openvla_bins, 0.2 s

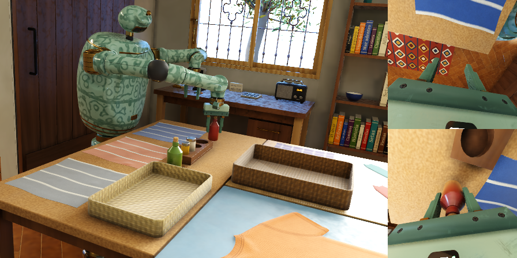R 92 4 1684, -8 96 27, -99 -5 -13, 47. L -12 -178 1976, -9 96 27, -91 -19 37, 60. Base. Camera 505, 8 -96 -26

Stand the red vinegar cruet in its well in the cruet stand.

125 112 113 128 128 128 91 128 128 128 128 128 128 139 128 128 128
